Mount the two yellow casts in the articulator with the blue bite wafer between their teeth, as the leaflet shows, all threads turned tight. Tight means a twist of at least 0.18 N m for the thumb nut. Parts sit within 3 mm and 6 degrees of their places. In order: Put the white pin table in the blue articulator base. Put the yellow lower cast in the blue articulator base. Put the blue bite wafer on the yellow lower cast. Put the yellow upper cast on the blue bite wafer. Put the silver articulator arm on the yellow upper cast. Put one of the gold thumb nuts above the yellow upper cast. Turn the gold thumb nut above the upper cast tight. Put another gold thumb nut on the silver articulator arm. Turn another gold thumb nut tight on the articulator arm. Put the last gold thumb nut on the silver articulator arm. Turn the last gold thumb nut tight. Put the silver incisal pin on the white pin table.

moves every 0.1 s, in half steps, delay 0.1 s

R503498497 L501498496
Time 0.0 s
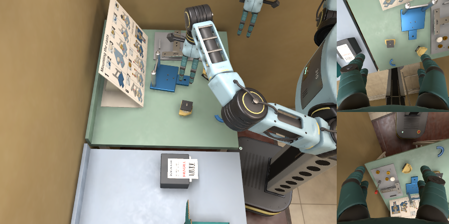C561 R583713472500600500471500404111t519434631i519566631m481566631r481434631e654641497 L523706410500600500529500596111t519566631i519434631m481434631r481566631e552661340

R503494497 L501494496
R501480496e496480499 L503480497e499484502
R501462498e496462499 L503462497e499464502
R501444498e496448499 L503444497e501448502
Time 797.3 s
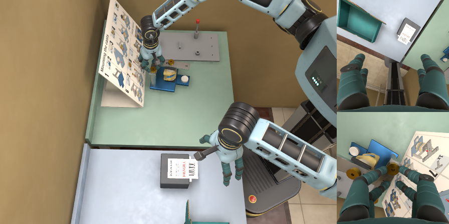C561 R486749442500600500407500464020t518482631i519519631m481512629r481488629e547647447 L538688317500600500456500590111t519566631i519434631m481434631r481566631e607643284

Rm500495498r500505498
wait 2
Rt500505498i500491497m500498499r500502499
R502496499499496502500t500499500i500501500m500499500r500500499
R502496499499488502500t500498500i500502500m500502500r500498500
R501496498500482500500t500496500i500504500m500504500r500496500
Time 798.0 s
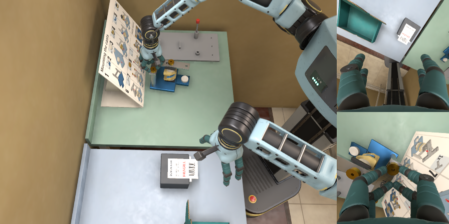C561 R486748441500600500407500462022t518481631i519520631m481507627r481493627e547646448 L538688317500600500456500590111t519566631i519434631m481434631r481566631e608643284

R501498498500480500500t500495500i500505500m500510502r500490502
R501498498500482500500t500495501m500512503r500488503
R502498499500488500500t500498501i500502500m500512503r500488503
hold
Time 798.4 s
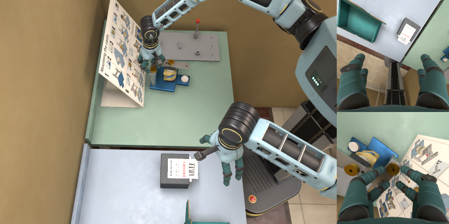C561 R485748441500600500412500452032t518476631i519525631m481518630r481482629e547647448 L538688317500600500456500590111t519566631i519434631m481434631r481566631e607643284

Ri500499500m500506502r500495502
Rm500503501r500497501
Rr500498501
Rm500501500
Rr500499500
Rt500506500i500495500m500495500r500505500
R504498499500502500500m500495500
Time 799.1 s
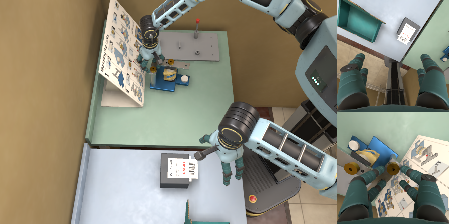C561 R485748441500600500413500451031t518476631i519524631m481523631r481477631e547647448 L539688317500600500456500590111t519566631i519434631m481434631r481566631e607643284

R504498499500506500500t500506500i500495500r500505500
R506498500500516500500i500499500m500495500r500505500
R506498500500524500500t500503499i500496499m500498499r500502499
R506498500500522500500t500507497i500490496m500492497r500508497
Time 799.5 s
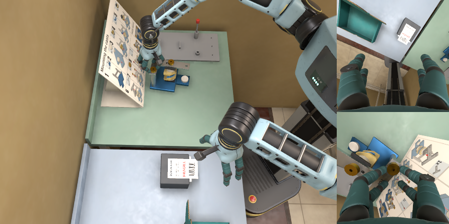C561 R486748441500600500411500454023t518481632i519521632m481518631r481482631e547647448 L539688317500600500456500590111t519566631i519434631m481434631r481566631e607643284

R506498500500514500500t500511496i500484494m500488495r500512495
R504498499t500507498i500490497m500494498r500506498
hold
hold
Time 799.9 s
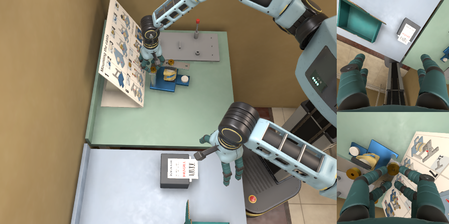C561 R486749442500600500407500463021t518482631i519520631m481509628r481491628e547647447 L539688317500600500456500590111t519566631i519434631m481434631r481566631e607643284

Rt500503499i500495499
R502498499501496502500t500500499i500499500m500499500r500501500
R501498498501490502500t500498500i500502500m500502500r500498500
R501498498500484500500t500496500i500504500m500504500r500496500
R501498498500480500500t500495500i500506500m500509501r500491501
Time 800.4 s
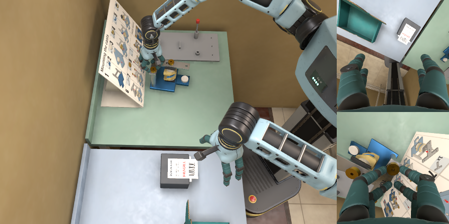C561 R486749441500600500409500459025t518480631i519521631m481511628r481490628e547647447 L539688317500600500456500590111t519566631i519434631m481434631r481566631e607643284

R501498498500480500500t500495500i500504500m500510502r500490502
R502498499500486500500t500497500i500501500m500509502r500490502
Rt500499500m500507502r500493502
Rr500495501
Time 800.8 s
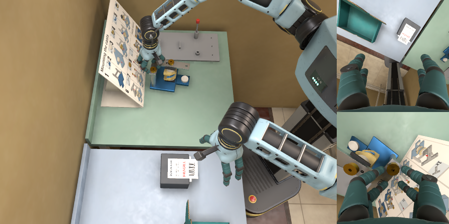C561 R485749441500600500413500451033t518476631i519525631m481521630r481479630e547647448 L538688317500600500456500590111t519566631i519434631m481434631r481566631e607643284

Rm500503501r500497501
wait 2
R502496499500504500500t500505500i500495500m500496500r500505500
R504496499500508500500r500505500
R506496500500516500500t500505500i500495500m500495500r500505500
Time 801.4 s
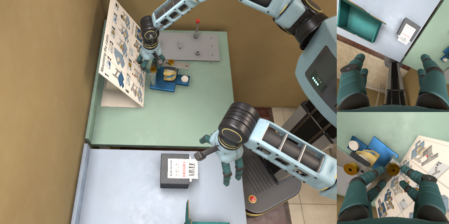C561 R485749441500600500412500452028t518478631i519523631m481522631r481478631e547647448 L539688317500600500456500590111t519566631i519434631m481434631r481566631e607643284

R508496500500524500500t500505500i500495500m500496500r500505500
R508498500500522500500t500503500i500499500m500496500r500505500
R506498500500516500500t500502499i500496498m500498499r500502499
Rt500505497i500489496m500493497r500507497
